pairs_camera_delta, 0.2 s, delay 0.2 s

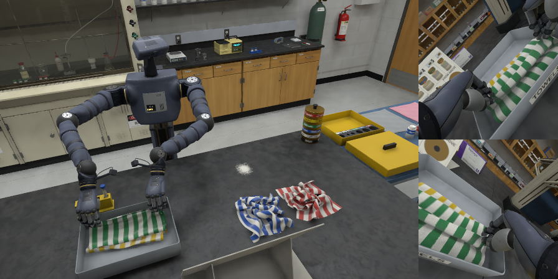R -444 332 1070, 9 93 35, 20 33 -92, 0, tips 16 39 125, 23 50 126, 4 49 125, -13 47 121, -28 48 109. L -228 287 1125, 5 94 35, 5 -35 94, 0, tips 16 -40 125, 22 -53 126, 5 -51 126, -13 -47 122, -28 -49 109. Base. Camera 899, -5 -85 -52

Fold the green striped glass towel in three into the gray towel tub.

R: position x=-2 y=+3 z=+9 rotation rx=+2.9 ry=-0.3 rz=+0.2 thumb thumb_x=+1 thumb_y=+22 thumb_z=-9 index index_x=-3 index_y=-13 index_z=-5 middle middle_x=+1 middle_y=-5 middle_z=-3 ring ring_x=+0 ring_y=+0 ring_z=+0 little little_x=+0 little_y=+1 little_z=+0 | L: position x=-1 y=+3 z=+9 rotation rx=+2.8 ry=-0.2 rz=-0.1 thumb thumb_x=+2 thumb_y=-23 thumb_z=-10 index index_x=-2 index_y=+15 index_z=-7 middle middle_x=+0 middle_y=+7 middle_z=-4 | base forward=+0 left=+0 turn_left=+0.0
